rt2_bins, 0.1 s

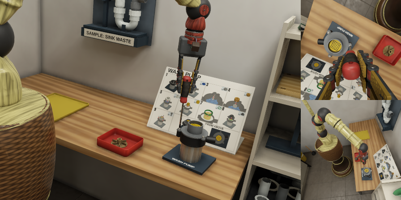R 469 -462 301, -1 1 -100, -41 91 1, 30. Base. Camera -635 -738 666, 88 32 -36, 38 -92 11

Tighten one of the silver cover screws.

0 127 128 128 128 128 173 214 128 128 128
